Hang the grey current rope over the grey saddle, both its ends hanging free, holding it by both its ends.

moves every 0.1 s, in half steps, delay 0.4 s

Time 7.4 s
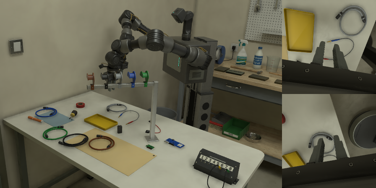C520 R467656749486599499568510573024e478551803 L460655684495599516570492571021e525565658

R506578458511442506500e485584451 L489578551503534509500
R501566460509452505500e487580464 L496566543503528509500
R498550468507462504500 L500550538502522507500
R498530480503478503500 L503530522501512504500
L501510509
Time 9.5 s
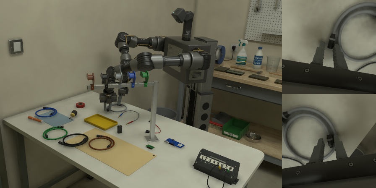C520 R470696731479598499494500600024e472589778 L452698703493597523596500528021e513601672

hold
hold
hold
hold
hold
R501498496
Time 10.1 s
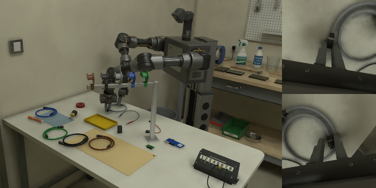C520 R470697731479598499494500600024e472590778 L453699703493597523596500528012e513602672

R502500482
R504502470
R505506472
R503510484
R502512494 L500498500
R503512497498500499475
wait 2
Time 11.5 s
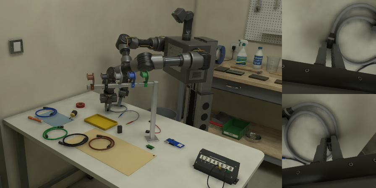C520 R471698727479598500494498600012e474592773 L453698703493597523596500528012e513602672

hold
hold
L499502497
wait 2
R501504496
R501496498
R501494496
R500494494
R500496487
R499498485
hold
R499502496
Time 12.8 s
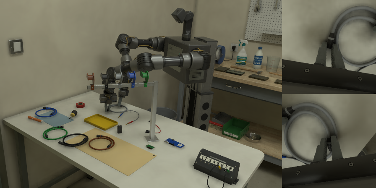C520 R471697727479598499494500600012e473591774 L453698703493597523596500529012e513602671

L500502500
R500500500
hold
R500500500500500500510
R500504500500500500507
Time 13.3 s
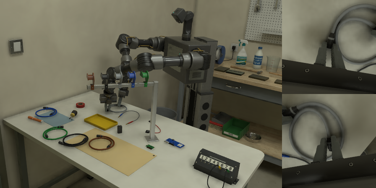C520 R471697725479598499494500600012e474591772 L453698703493597523596500529012e513602672

R502508501
R504508499
R507508498
R504508499
R504506499
hold
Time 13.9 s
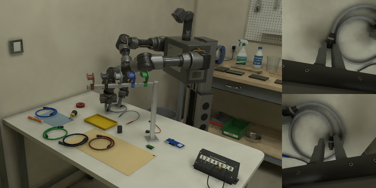C520 R471697725479598499494500600020e474592772 L453698703493597523596500528012e513602672

hold
R500500500500500500481
hold
hold
hold
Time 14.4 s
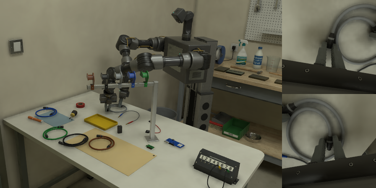C520 R472699725479598499494500600019e474593772 L453698703493597523596500528012e513602672

hold
hold
R507476511 L492478487
R516450522500498500500 L484450473
R524418536500496500500e495426532 L474418458
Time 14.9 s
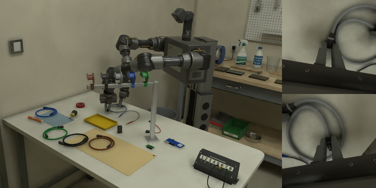C520 R472699725479598499494500600012e474593772 L453698703493597523596500528012e513602672

R530402544501494498500e499410540 L473398449499500502500
R530390548501494498500 L474388440
R528390549503492499500 L476390439501502503500
R523390550502488501500 L477392437501502504500
R521390549502484501500 L480390434501502504500
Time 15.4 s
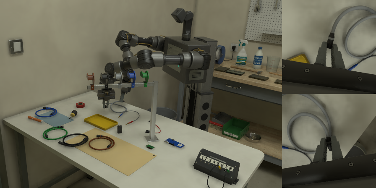C520 R475688729479598498492500600012e473585776 L449688697493597523596500528012e513597671

R519390551503480499500 L484390434501502504500
R515392549504474499500e525414576 L489392433500502506500
R509392547504470499500e529416582 L493394432499504508500
R506392546504464501500e534424587 L496394429499504510500
R502392545504458501500e536432592 L501394429498504512500
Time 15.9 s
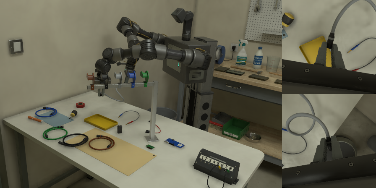C520 R481661741479598496482500598012e475563790 L444660681490597524596503527012e516582668

R498394544504454501500 L507394429497504514500
R490394541503450503500 L514394429499506516500
R485396537505446504500 L522396429498506518500
R477400530504444506500 L529400427497504522500
R470402526504442506500e540470564 L538402426498504525500e575444428
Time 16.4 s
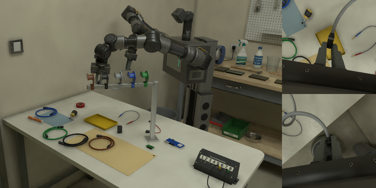C520 R483634753480598493454497589012e482543810 L443634664483596523596511524012e521568665

R463406521504442508500e537474553 L545406422497504527500e586452419
R459410516504444508500e534476537 L551410424497502528500
R458414507504446508500 L554412421496502530500
R459418497504450508500 L554416421495500532500
R467420480504458508500 L548420413497498535500
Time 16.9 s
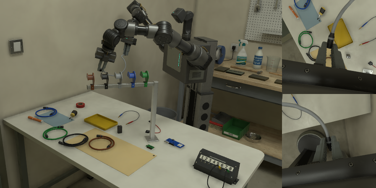C520 R478611761481597487422493562012e492534831 L448611648469592522594527520012e535553652

R477426463504466508500 L543424405496496537500
R489436439503474505500 L536434394498494537500
R497448421501480503500 L530448386498494537500
R504468406501486503500 L528470379499492535500
R507486397499488502500 L525486375497492533500
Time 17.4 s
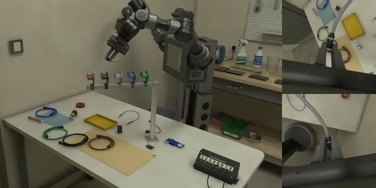C520 R469590761482597481404487523012e499528835 L460590629446582519584552518012e561546632

R510504389499490502500 L523502375497492533500e554552453
R512514390500492500500 L523512377498494531500
R513522399 L523520389499494527500
R512522413500498500500 L517522405499494523500
R510522434 L512520428498494518500
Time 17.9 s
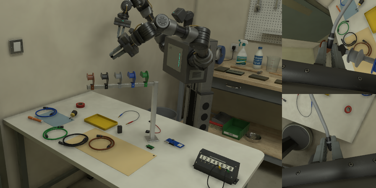C520 R468579739483596479401484505012e503523815 L469579598421560514561576521012e579553617

R507518454 L508516450498494512500
R503512478 L505508474500496506500
L501500490
hold
R498500506500500500500
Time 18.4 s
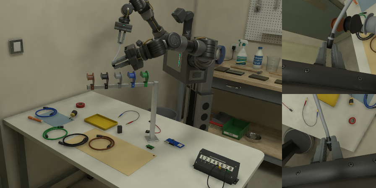C520 R471583718484597480401484502012e505525792 L473583575411544510545586522012e586566609

hold
R499500504500500500500 L500500500 B504500504
B515500515
B530501530
R495504496 L496506492 B544502543
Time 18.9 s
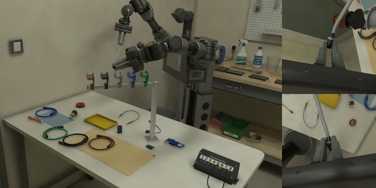C520 R472585715484596479401484502012e505527789 L474585572409541509542588523012e587569608

B552502550
B556502553
L501500498 B554502553
B545502546
B533501535
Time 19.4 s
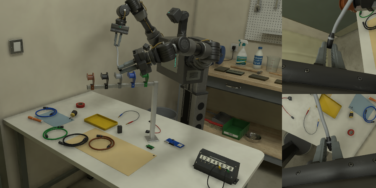C520 R467584699485596477402483493012e492527776 L482584557409541501540588526012e590569603

L506494506 B517500518
R503496514 L502492511
R499496516 L498490513
hold
hold
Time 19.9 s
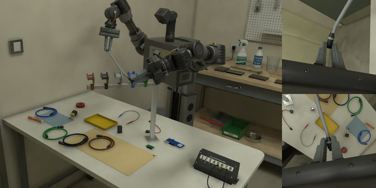C520 R456585662490596475405484475012e469527746 L497586525410542485535587534012e596569593

hold
hold
hold
L499496504
hold
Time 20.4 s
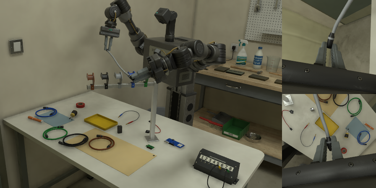C520 R456585663490596475405483475012e467527744 L497584527410541484534588534012e596569592

hold
R501504498500500500500 L501506498
R506526502 L503526502500500500500
R509552508 L505550506
R505570511 L504568508
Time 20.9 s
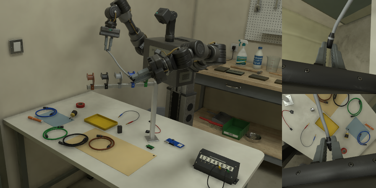C520 R456585663490596475405483474012e467527744 L497584526410541484534588534012e596569592

R501574506 L501574506
R499576502495502497500 L498578503506500502500
R500578500488502496500 L498582503512500504500
R502588494480500494500 L496594512520500506500
R505600489476500493500 L495606521524500507500
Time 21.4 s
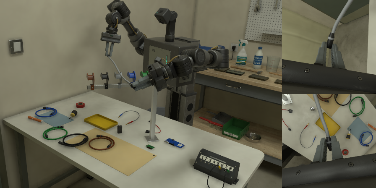C520 R458595663490596475405483474012e462530745 L498595527410541484534588533012e599573591

R508606478472500491500 L492612529526500508500
R512606469471500490500 L488614538526500508500e511556495
R514604459471500490500e446584490 L487610547526500508500
R516598453472500491500 L486604556526500508500
R519594445470502491500 L485600565528500509500
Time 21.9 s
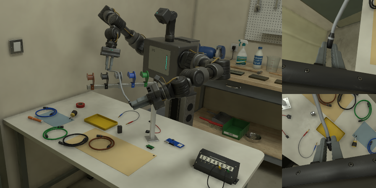C520 R458616661493592462404483477012e447541747 L497617530409539490531583546012e602586589

R521588437470502491500 L481594570528500509500
R523582431470500491500 L476586578528500509500
R523576424470500491500 L474580587528500509500
R525566418468500490500 L473572593528500509500
R529560413468502490500 L472564597528500509500
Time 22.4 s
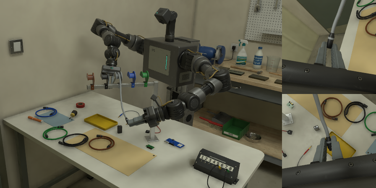C520 R462640649500581441403486481012e435562743 L494644542406534498525573564012e605600588

R526548416472502491500e512592462 L473550593526500508500e489532502
R523536424474502492500e517576465 L475538585523500506500
R519524438480500494500 L478524570518502505500
R514516451483500496500 L485518557514502505500
R509508472489500498500 L490508532508500503500
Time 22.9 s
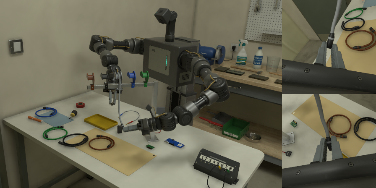C520 R468656632505566425402488483012e432588734 L488660562404527504520559578012e604612588

hold
L499500502
hold
R500502500
hold
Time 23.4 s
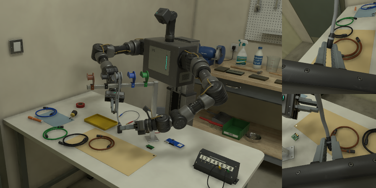C520 R472661617507553415402490485012e436602727 L483667578403522508518548586012e602617589

hold
L499500502
hold
hold
hold
R500502500500500500532 L500500500498500499532
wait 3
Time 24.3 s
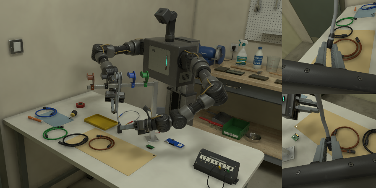C520 R472662617507552415401491486012e436602727 L483666578403522508518548586012e602617589

hold
hold
R499498504 L503500499
R495492521 L515498489
R490486542 L530494477
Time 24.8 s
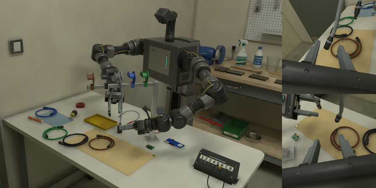C520 R472662617507552415401491486044e436603727 L483667578403522508518548586044e602617589

R484478569 L549490461
R483472588 L562486453
R480470596501500498500 L568486447
R481472594 L567486449
R484474584e468470571 L559490456
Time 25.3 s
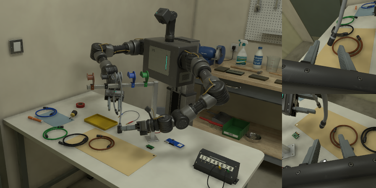C520 R471660622507552415401491486044e433601730 L487666575403523508518548586044e604616589

R488480567 L548492462
R493488539 L528494478
hold
hold
hold
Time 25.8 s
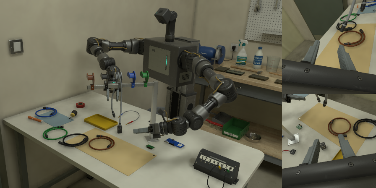C520 R467653644508552415401491486044e423595748 L502663563403523508518548586044e615614591

L500500500
hold
hold
R499500502
hold
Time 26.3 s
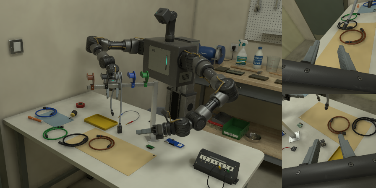C520 R466653647508552415401491486044e422594753 L505663561403523508518548586044e616613591

hold
hold
hold
hold
hold
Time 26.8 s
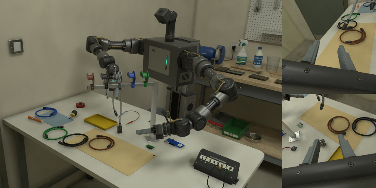C520 R466653647508553415401491486044e422594753 L505663561403522508518548586044e616613591

hold
hold
hold
hold
hold
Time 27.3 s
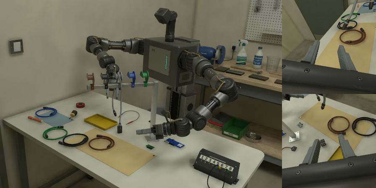C520 R466653647508552415401491486044e422594753 L505663561403522508518548586044e616613591

hold
hold
hold
hold
hold
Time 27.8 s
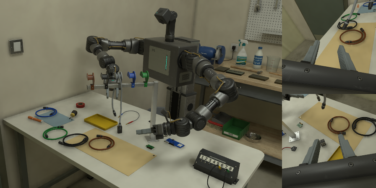C520 R466653647508552415401491486044e422594753 L505663561403522508518548586044e616613591

hold
hold
hold
hold
hold
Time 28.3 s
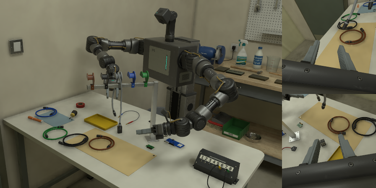C520 R466653647508552415401491486044e422594753 L505663561403522508518548586044e616613591

done
